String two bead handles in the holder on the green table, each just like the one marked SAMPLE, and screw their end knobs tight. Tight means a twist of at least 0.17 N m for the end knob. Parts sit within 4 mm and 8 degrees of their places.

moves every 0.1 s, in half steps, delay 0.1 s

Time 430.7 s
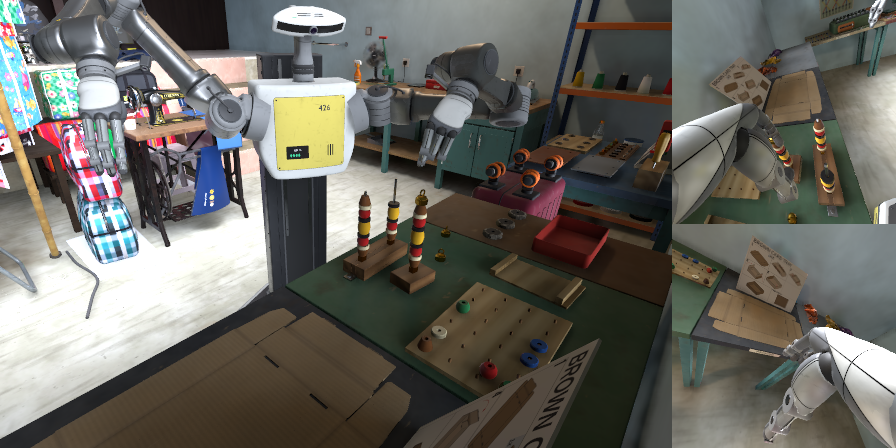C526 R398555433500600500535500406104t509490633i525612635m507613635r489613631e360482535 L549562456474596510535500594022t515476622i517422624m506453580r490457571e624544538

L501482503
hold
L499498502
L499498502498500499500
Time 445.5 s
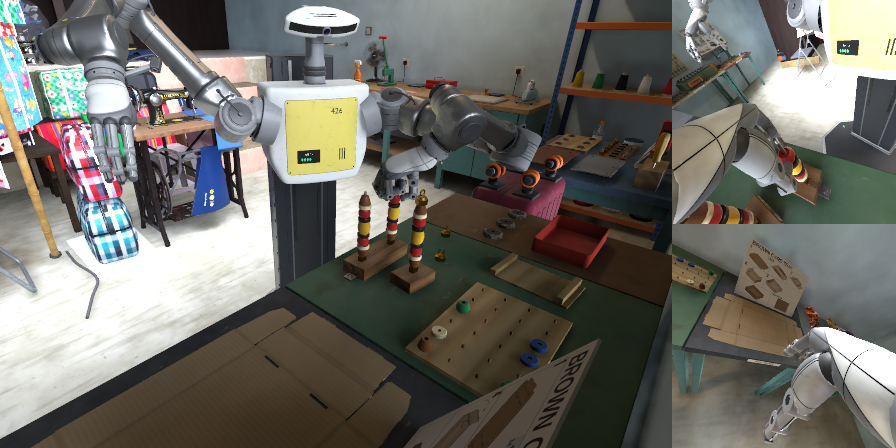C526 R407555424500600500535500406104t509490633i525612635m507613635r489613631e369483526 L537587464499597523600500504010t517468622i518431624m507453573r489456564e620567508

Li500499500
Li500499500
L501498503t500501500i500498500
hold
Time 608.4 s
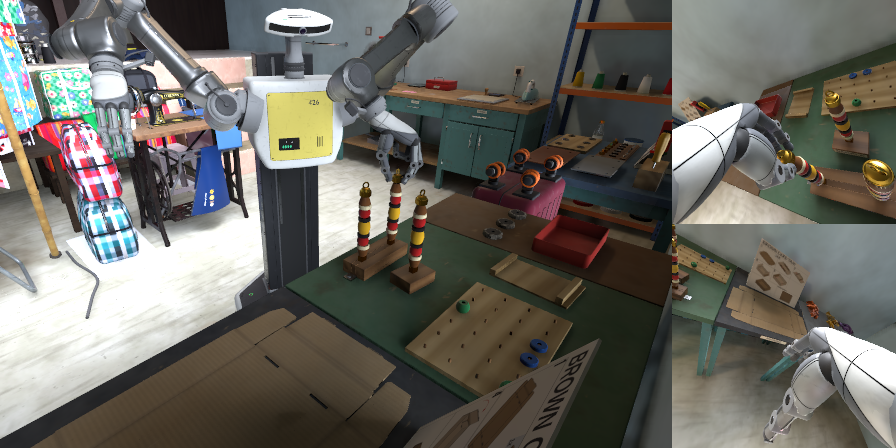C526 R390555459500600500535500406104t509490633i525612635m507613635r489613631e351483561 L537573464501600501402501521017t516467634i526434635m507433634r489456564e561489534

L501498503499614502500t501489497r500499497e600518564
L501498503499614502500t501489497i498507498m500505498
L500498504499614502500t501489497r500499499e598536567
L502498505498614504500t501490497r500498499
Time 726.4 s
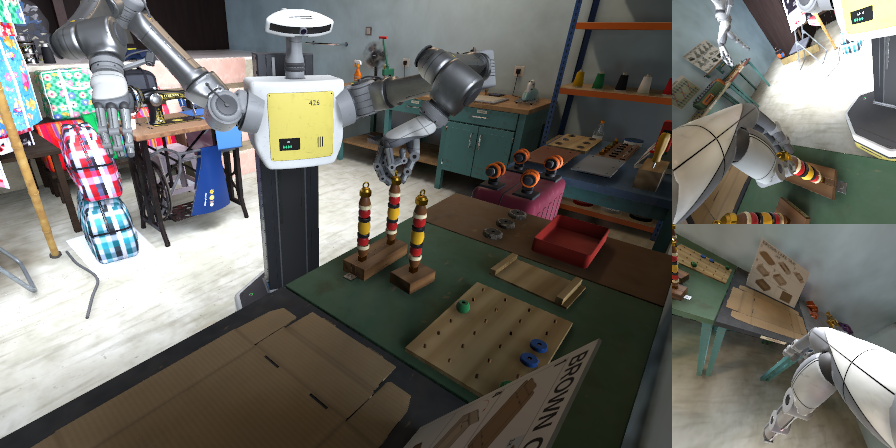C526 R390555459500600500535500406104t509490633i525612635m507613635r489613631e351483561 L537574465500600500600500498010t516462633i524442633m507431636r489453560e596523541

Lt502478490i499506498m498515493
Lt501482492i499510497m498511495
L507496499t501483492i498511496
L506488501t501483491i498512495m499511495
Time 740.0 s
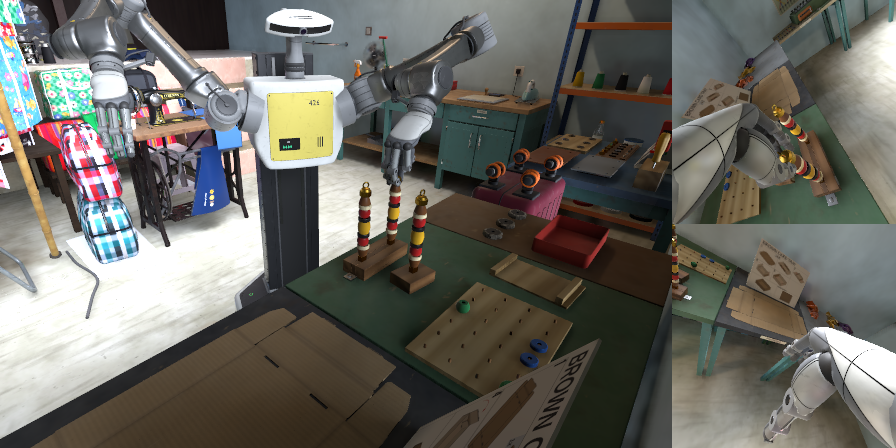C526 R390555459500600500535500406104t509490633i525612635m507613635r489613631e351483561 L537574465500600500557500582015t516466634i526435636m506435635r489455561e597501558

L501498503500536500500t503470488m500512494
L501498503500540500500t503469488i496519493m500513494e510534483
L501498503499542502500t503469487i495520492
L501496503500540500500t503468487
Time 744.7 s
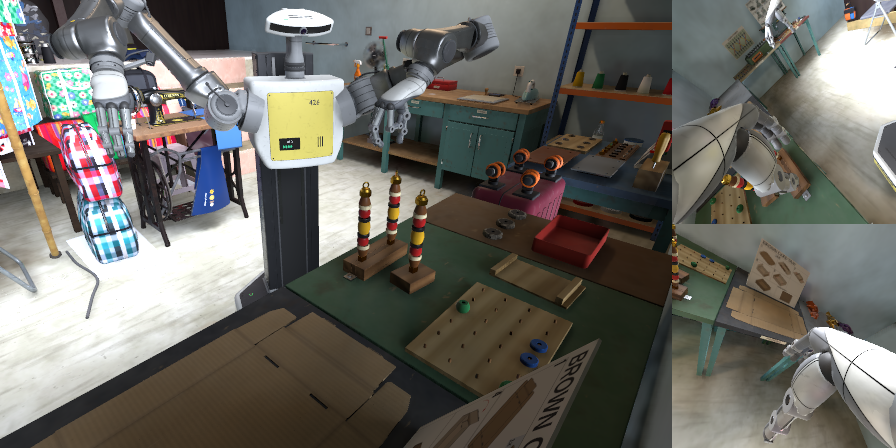C526 R390555459500600500535500406104t509490633i525612635m507613635r489613631e351483561 L534558491500600500585500553047t513481634i525418636m507417635r489456571e605503575

done
